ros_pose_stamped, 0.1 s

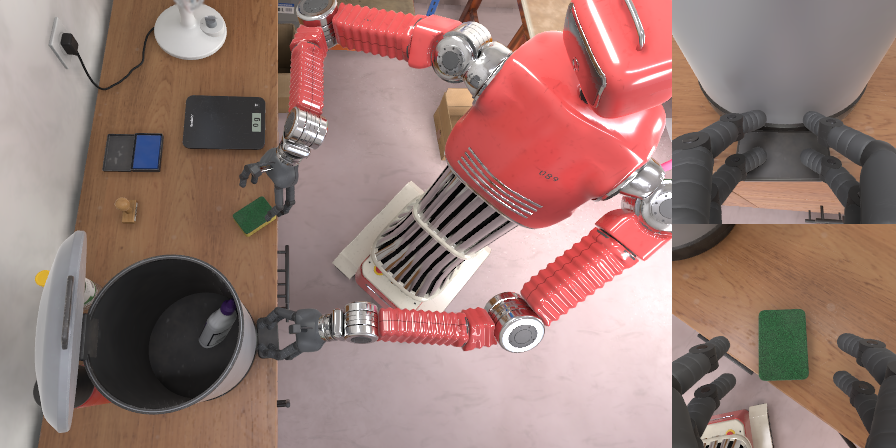R 485 -393 100, 50 -9 -86, -17 -99 0, 90, tips 18 -53 147, 18 53 147, -18 53 147, -18 -53 146. L 702 -154 43, 62 -56 -55, -67 -74 0, 30, tips 18 23 147, 18 -23 147, -18 -23 147, -18 23 147. Camera 731 -63 1065, -31 -15 -94, -67 73 11
right_pose: {position: {x: 0.4849, y: -0.3927, z: 0.1002}, orientation: {x: 0.961, y: -0.081, z: 0.264, w: 0.024}}
right_gripper: {position: 0.0897}
right_thumb: {thumb_x: 0.0185, thumb_y: -0.0529, thumb_z: 0.1465}
right_index: {index_x: 0.0184, index_y: 0.0528, index_z: 0.1466}
right_middle: {middle_x: -0.0184, middle_y: 0.0527, middle_z: 0.1467}
right_ring: {ring_x: -0.0184, ring_y: -0.0528, ring_z: 0.1465}
left_pose: {position: {x: 0.7018, y: -0.1539, z: 0.0434}, orientation: {x: 0.821, y: -0.318, z: 0.443, w: 0.170}}
left_gripper: {position: 0.0300}
left_thumb: {thumb_x: 0.0184, thumb_y: 0.0231, thumb_z: 0.1471}
left_index: {index_x: 0.0184, index_y: -0.0228, index_z: 0.1469}
left_middle: {middle_x: -0.0184, middle_y: -0.0230, middle_z: 0.1466}
left_ring: {ring_x: -0.0184, ring_y: 0.0230, ring_z: 0.1465}

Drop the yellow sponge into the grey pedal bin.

right_pose: {position: {x: 0.4985, y: -0.3933, z: 0.0693}, orientation: {x: 0.961, y: -0.081, z: 0.264, w: 0.024}}
right_gripper: {position: 0.0884}
right_thumb: {thumb_x: 0.0185, thumb_y: -0.0510, thumb_z: 0.1465}
right_index: {index_x: 0.0184, index_y: 0.0524, index_z: 0.1466}
right_middle: {middle_x: -0.0184, middle_y: 0.0524, middle_z: 0.1467}
right_ring: {ring_x: -0.0184, ring_y: -0.0524, ring_z: 0.1464}
left_pose: {position: {x: 0.7021, y: -0.1527, z: 0.0348}, orientation: {x: 0.824, y: -0.318, z: 0.438, w: 0.168}}
left_gripper: {position: 0.0301}
left_thumb: {thumb_x: 0.0184, thumb_y: 0.0233, thumb_z: 0.1474}
left_index: {index_x: 0.0184, index_y: -0.0232, index_z: 0.1470}
left_middle: {middle_x: -0.0184, middle_y: -0.0251, middle_z: 0.1476}
left_ring: {ring_x: -0.0184, ring_y: 0.0262, ring_z: 0.1484}
